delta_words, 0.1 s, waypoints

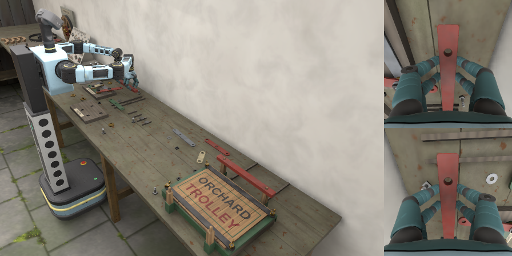R -427 908 2008, 2 100 -3, -79 0 -62, 24, tips 18 -20 130, 19 20 131, -19 21 130, -19 -19 130. L -541 914 2150, 3 100 -2, 79 0 62, 23, tips 18 19 131, 19 -20 131, -19 -20 131, -19 20 131. Base. Camera 1797, 2 53 85, 100 -3 0

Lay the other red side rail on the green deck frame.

R left 10 up 110 near 12 tipaway 0 close 15t500516494i500474489m500475489r500523490 L left 9 up 112 near 12 tipaway 0 close 15t500482493i500527488m500527488r500476490 B500500500
